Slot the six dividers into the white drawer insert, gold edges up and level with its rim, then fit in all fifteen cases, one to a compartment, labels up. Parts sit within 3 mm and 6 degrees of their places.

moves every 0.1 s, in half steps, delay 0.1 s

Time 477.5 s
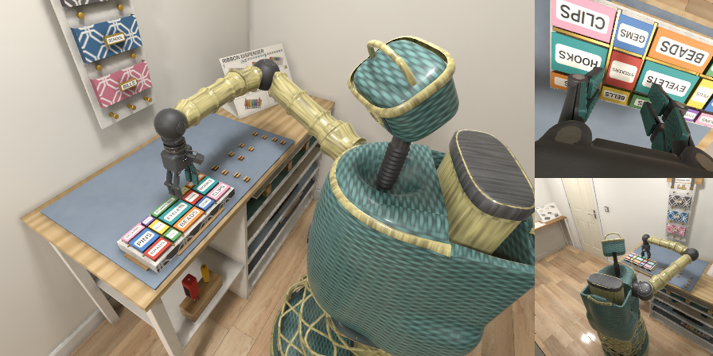C541 R435664430501600500449500414066e500608530

R385454519e458494458
R396478519
R412494517
R433502513
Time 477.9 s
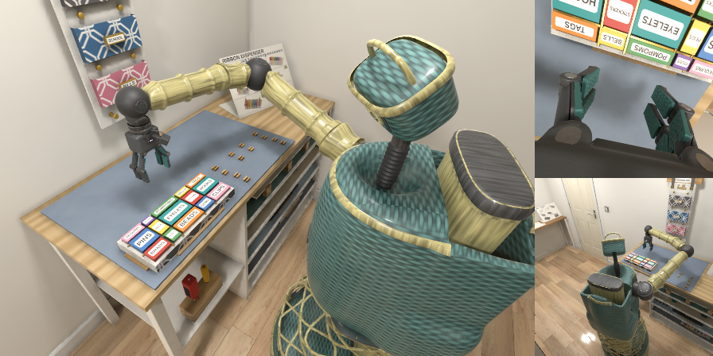C541 R409650435502600500449501414077e492605521

R453502508
R473502506
R488500503
hold
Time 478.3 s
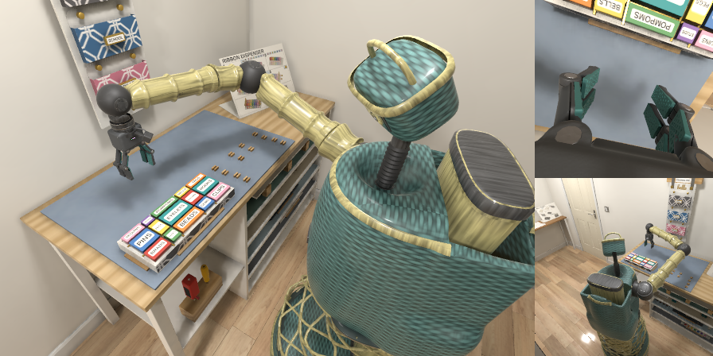C541 R398650437501600500449501414077e488606516

hold
hold
hold
hold
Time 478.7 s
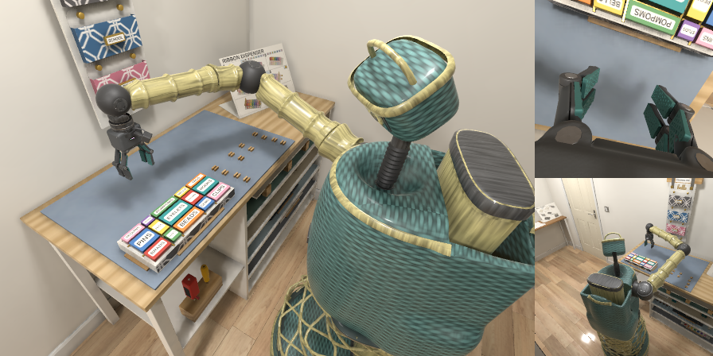C541 R398650437501600500449500414077e487606516

hold
hold
hold
hold
